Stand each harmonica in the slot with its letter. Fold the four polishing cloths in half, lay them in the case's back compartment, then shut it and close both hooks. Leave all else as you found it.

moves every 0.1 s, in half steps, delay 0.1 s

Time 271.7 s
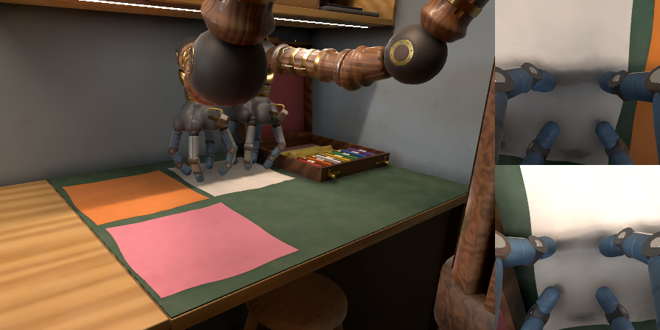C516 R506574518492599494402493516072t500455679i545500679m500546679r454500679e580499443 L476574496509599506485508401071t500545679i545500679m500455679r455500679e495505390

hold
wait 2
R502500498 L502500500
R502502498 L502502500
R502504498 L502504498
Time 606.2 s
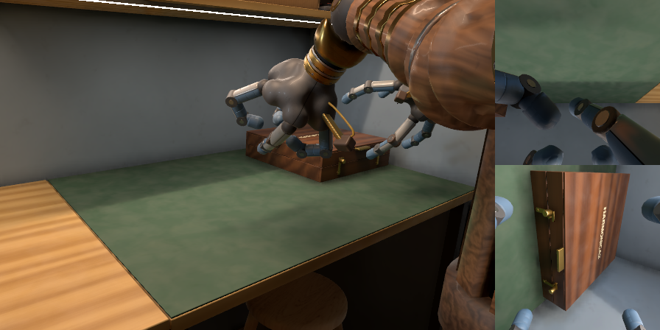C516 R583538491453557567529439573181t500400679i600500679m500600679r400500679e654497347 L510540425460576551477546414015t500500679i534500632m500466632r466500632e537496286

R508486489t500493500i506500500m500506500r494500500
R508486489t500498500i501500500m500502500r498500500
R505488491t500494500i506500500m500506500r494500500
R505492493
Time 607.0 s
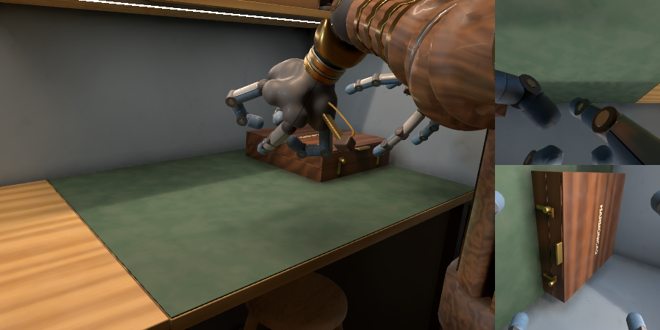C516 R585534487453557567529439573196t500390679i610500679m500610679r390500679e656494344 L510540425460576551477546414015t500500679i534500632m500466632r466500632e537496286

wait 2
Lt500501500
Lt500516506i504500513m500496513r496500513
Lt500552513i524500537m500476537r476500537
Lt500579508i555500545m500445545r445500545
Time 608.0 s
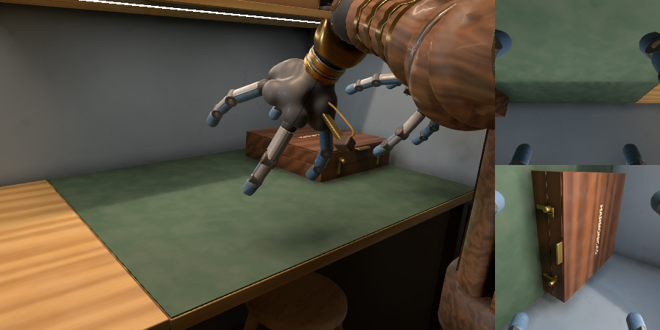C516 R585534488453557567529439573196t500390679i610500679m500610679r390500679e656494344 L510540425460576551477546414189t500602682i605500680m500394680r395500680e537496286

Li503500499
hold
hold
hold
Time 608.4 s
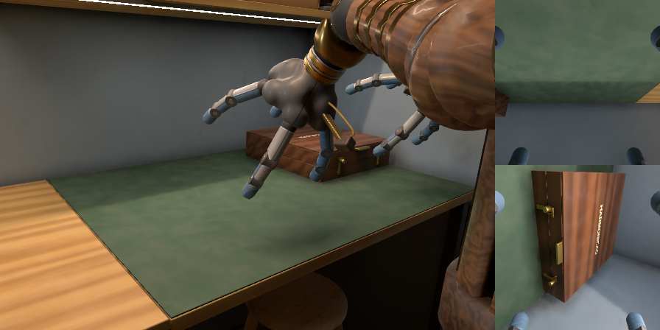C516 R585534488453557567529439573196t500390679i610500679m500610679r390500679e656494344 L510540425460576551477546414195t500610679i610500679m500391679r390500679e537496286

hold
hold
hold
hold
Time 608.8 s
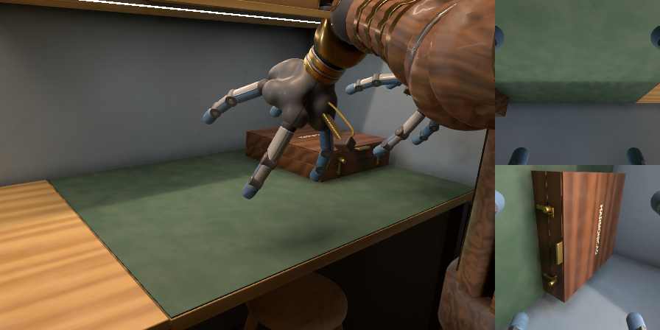C516 R585534488453557567529439573196t500390679i610500679m500610679r390500679e656494344 L510540425460576551477546414195t500610679i610500679m500391679r390500679e537496286

hold
hold
hold
hold
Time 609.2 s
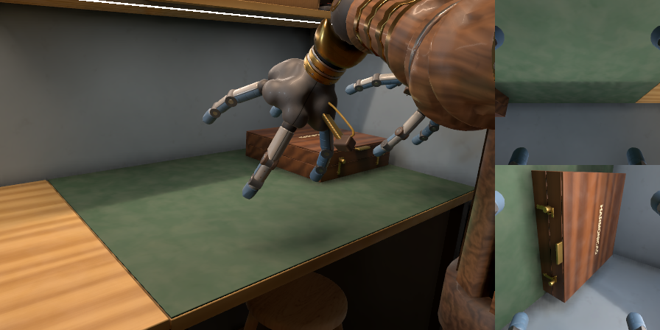C516 R585534488453557567529439573196t500390679i610500679m500610679r390500679e656494344 L510540425460576551477546414195t500610679i610500679m500391679r390500679e537496286

done
